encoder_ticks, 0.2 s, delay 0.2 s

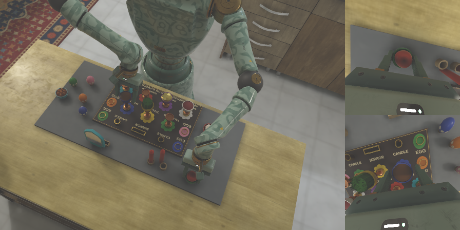R joints 116 11 -114 106 -123 80 75, 491 -11 116, 27 0 -96, -1 -100 0, 64. L joints 78 42 -71 63 90 -81 -136, 669 359 35, 27 0 -96, 0 -100 0, 49. Torso joints 225. Base. Camera 1069 330 1096, -50 -12 -86, -37 92 9
3362,2175,752,3252,645,2955,2904,64,2938,2521,1242,2768,3075,1125,500,49,225,0,0,2048

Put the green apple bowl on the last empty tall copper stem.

3385,2183,765,3261,665,2969,2889,65,2945,2529,1243,2787,3083,1109,514,48,225,0,0,2048
